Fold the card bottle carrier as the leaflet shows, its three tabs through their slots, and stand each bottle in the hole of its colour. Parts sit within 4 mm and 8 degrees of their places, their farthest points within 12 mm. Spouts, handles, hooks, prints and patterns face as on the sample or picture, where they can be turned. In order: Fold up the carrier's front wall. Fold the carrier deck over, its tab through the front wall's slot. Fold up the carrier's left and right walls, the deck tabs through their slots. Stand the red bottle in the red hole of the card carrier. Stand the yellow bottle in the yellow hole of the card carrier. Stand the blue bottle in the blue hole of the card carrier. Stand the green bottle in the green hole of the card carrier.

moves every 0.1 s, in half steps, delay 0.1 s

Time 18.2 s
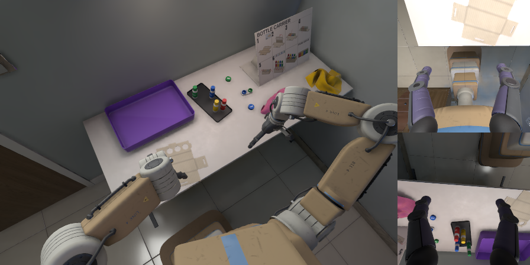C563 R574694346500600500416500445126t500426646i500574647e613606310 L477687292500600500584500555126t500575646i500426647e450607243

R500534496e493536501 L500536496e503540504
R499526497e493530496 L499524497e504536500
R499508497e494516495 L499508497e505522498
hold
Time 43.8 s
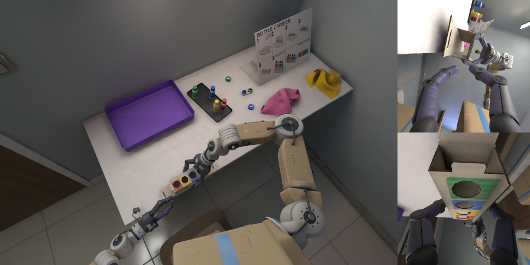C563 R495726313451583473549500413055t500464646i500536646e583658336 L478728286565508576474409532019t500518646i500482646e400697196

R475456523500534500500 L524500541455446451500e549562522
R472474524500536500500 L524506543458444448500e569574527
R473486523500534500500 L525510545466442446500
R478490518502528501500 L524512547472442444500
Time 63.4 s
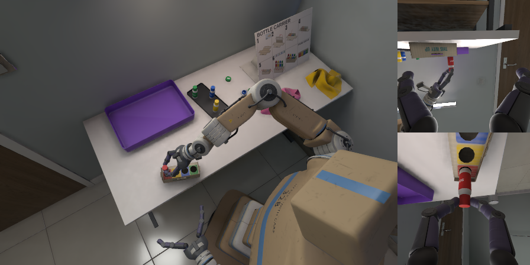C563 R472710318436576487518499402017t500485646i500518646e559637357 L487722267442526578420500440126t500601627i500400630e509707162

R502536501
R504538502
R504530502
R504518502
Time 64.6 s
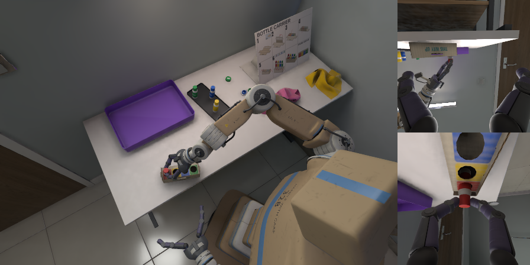C563 R472720318436576487518499402018t500484646i500519646e558645358 L487722267442526578420500440126t500601627i500400630e509706162

R504494500t500497500i500503500
R510472503t500495500i500505500
R517446506t500485500i500513500
R535438528t500488500i500509500e532454527
R552444552
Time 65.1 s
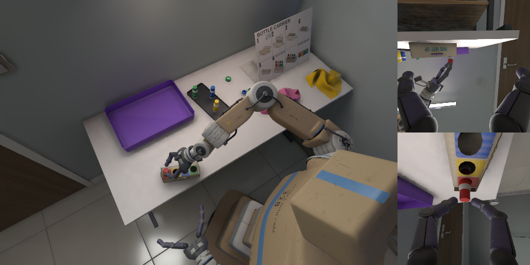C563 R474713319436576487518499402037t500474646i500527647e562638361 L487722267442526578420500440126t500601627i500400630e509706162

R566466579500502500500
R574484599
R578496605501502498500e589498573
R580498606e594500564
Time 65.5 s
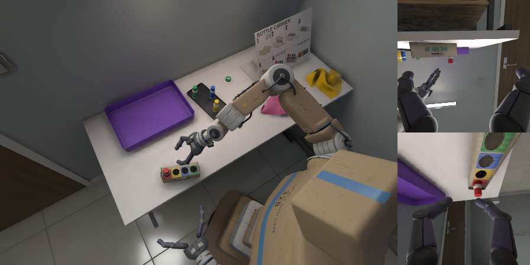C563 R488707337435576488517500401044t500469646i500530647e579635377 L488722267443526578420500440126t500601627i500400630e509706162

R579496603501502498500
R577496602501504498500
R577496602
R579496603500502500500
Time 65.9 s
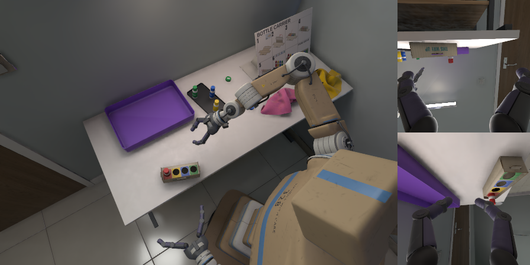C563 R505706360436576490515500401044t500469646i500530647e602638389 L488722267443526578420500440126t500601627i500400630e509706162

R579496603500502500500e599520520
R577496602501504498500
R575494601
R576496604501504498500
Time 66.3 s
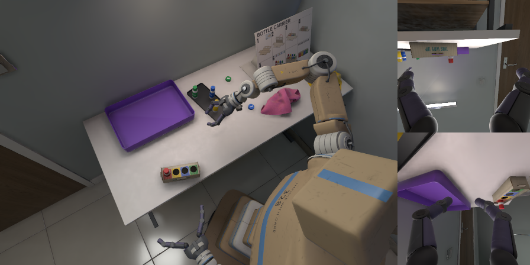C563 R522706382436576491513500401044t500469646i500530647e623643392 L488722267443526578420500440126t500601627i500400630e509706162

R576496604
R571498597501502498500
R547512577501502498500
R519522552
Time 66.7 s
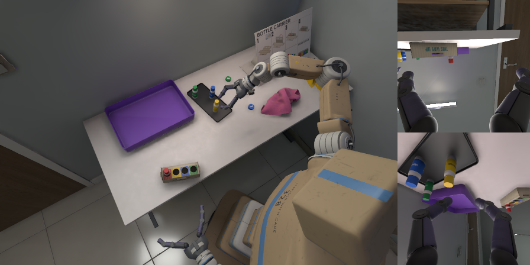C563 R536706402436576492512500401044t500469646i500530647e634648391 L488722267442526578420500440126t500601627i500400630e509706162

R506516528
hold
hold
hold
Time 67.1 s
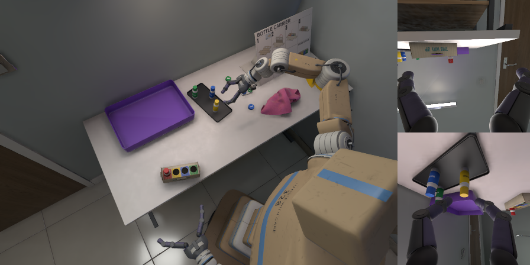C563 R539710410436577493511500401044t500469646i500530647e634649391 L488722267442526577420500440126t500601627i500400630e509706162

hold
hold
R499496497
hold
R499496497
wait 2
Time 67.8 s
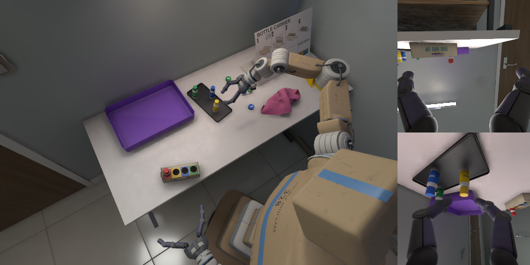C563 R538709410436577493511500401044t500469646i500530647e633649391 L488722267442526577420500440126t500601627i500400630e509706162

hold
R487514494500502500500t500505500i500495500
R474532489
R470534490502502501500t500505500i500495500
R474526494t500505500i500495500
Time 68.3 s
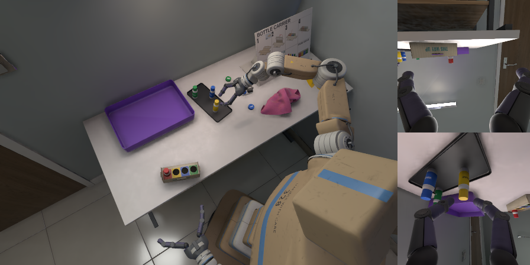C563 R534715409436577494510500400035t500474646i500526647e629650392 L488722267442526577420500440126t500601627i500400630e509706162

R482520496t500504500i500495500
R488512497499500502500t500504500i500495500
R495504497t500504500i500495500
R499500497t500504500i500495500
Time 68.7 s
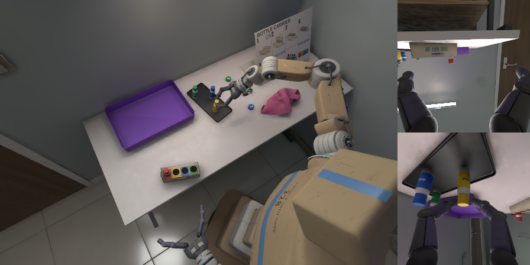C563 R531719408436576494510500400025t500479646i500521647e626650392 L488722267442526577420500440126t500601627i500400630e509706162

Rt500504500i500495500
R500490496t500504500i500495500
R500460496t500503499i500495498
R496428489t500507497i500488495
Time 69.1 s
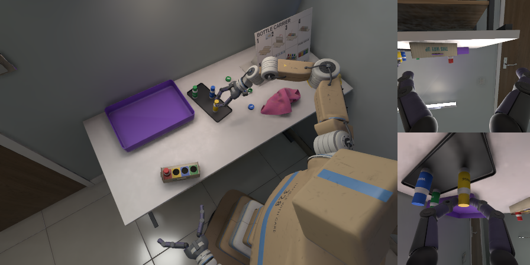C563 R530716408436576494510500400019t500482646i500518647e627650392 L488722267442526577420500440126t500601627i500400630e509706162

R481418462t500512495i500481492
R464430429i500482492
R447456403t500513495i500481492e457468497
R442484391
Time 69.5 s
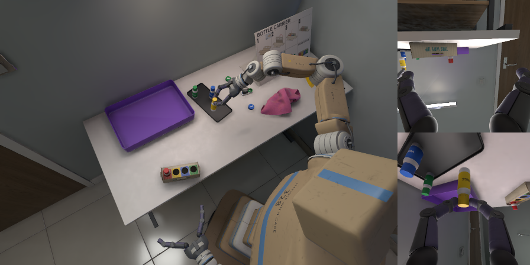C563 R523703395436576494510500400017t500483646i500516646e623644392 L488722267442526577420500440126t500601627i500400630e509706162

R440494386500500500500i500482493
R438496385
R438496385e410472483
R439496383e404468473
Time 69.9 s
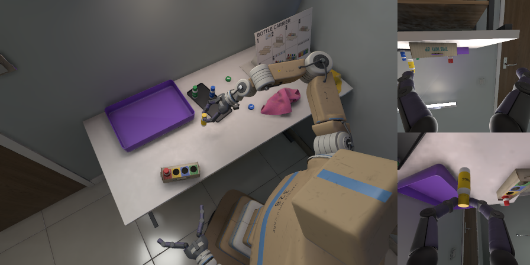C563 R511702374436577494509500400017t500483646i500516646e612640391 L488722267442526577420500440126t500601627i500400630e509706162

R441496384
R440496386
R438494385
R441494389
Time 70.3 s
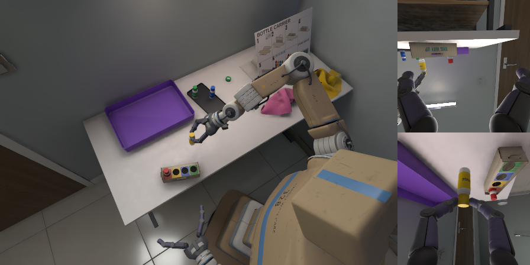C563 R496702346436577494510500400017t500483646i500516646e585633380 L487722267442526577420500440126t500601627i500400630e509706162

R441496384e402486423
R443498390e413488418
R453504410
R468512433
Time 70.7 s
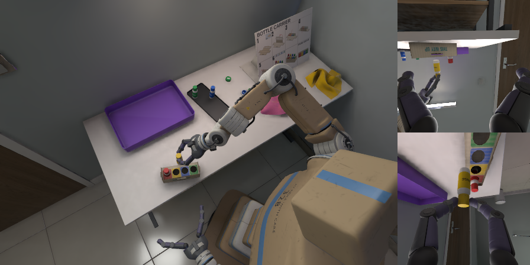C563 R483703323436577494509500400017t500483646i500516646e566631363 L487722267442526577420500440126t500601627i500400630e509706162

R484510465
hold
hold
hold
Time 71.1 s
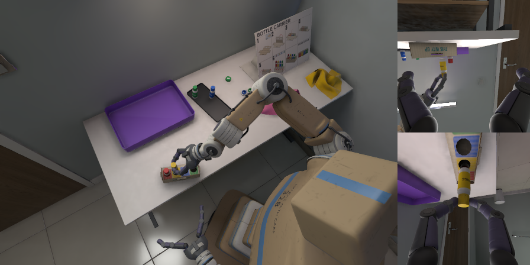C563 R481704319436577494510500400017t500483646i500516646e562633359 L487722267442526578420500440126t500601627i500400630e509706162

hold
R503496499
R504502500
R506510501
R505518503
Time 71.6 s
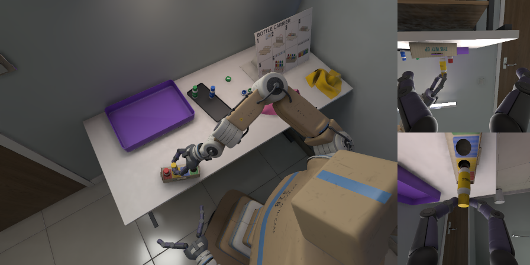C563 R481705318436576494510500400017t500483646i500516646e562633360 L487722267442526578420500440126t500601627i500400630e509706162

R505520503
R504524502
R504528502
R503534499
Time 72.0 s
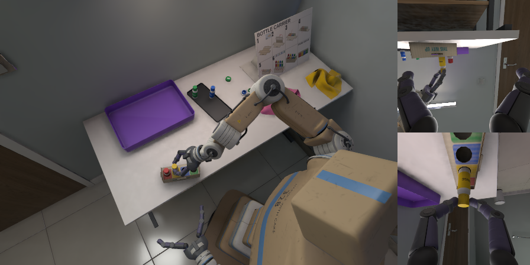C563 R481710319436577494510500400017t500483646i500516646e562636360 L487722267442526578420500440126t500601627i500400630e509706162

R502536501
R504534502
R504524502e496516500
R504514502e498506499
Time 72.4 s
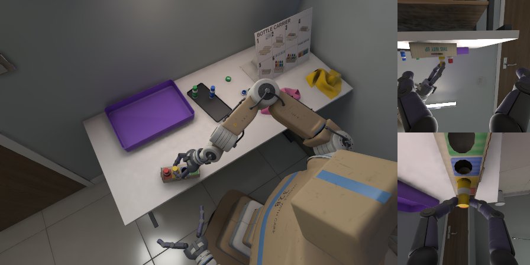C563 R481718319436577494510500400017t500483646i500516646e560641361 L487722267442526578420500440126t500601627i500400630e509706162

hold
hold
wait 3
R505498503
hold
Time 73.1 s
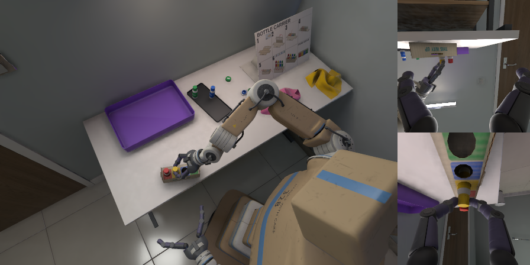C563 R482720319436576494510500400017t500483646i500516646e560642361 L487722267442526578420500440126t500601627i500400630e509706162

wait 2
R502498501t500507497i500490496
Rt500501500i500499500
Rt500498500i500502500
R504494502t500496500i500504500
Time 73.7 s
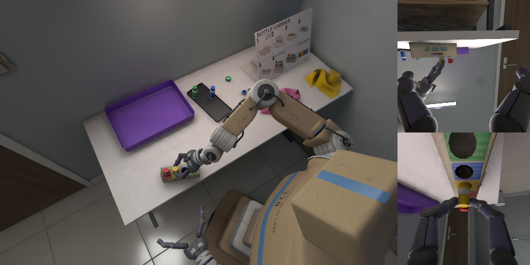C563 R482720319436576494510500400020t500482646i500518647e560642361 L487722267442526578420500440126t500601627i500400630e509706162

R508478502t500491500i500509500
R515456505t500488500i500512500
R528440520500502500500t500492500i500509500
R539436544500504500500
